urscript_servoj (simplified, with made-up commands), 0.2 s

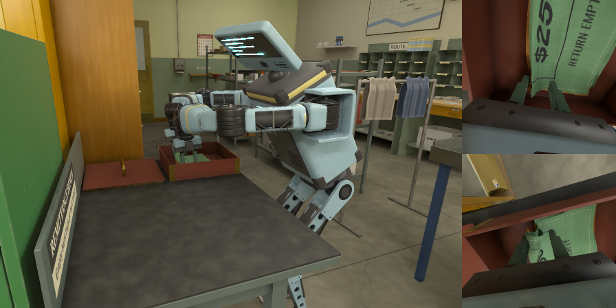R joints 115 54 -91 107 -90 89 -38, 482 -277 46, -9 0 -100, -100 0 9, 40. L joints 118 -3 -96 75 95 -86 -13, 476 -84 45, -9 1 -100, -100 0 9, 40. Torso joints 367. Base. Camera 750 1120 468, -34 -89 -29, -94 35 1
right: servoj([2.0012, 0.9422, -1.5842, 1.8594, -1.5773, 1.5531, -0.6561])
right: rq_move(163)
left: servoj([2.0596, -0.0444, -1.6678, 1.3125, 1.6524, -1.4952, -0.2226])
left: rq_move(162)
set_torso([0.367])
set_base([0.000, 0.000, 0.0000])

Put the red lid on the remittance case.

right: servoj([2.0422, 0.9461, -1.5581, 1.8729, -1.5389, 1.6012, -0.6468])
left: servoj([2.1060, -0.0394, -1.6437, 1.3280, 1.6872, -1.5266, -0.2125])
left: rq_move(158)
set_torso([0.365])
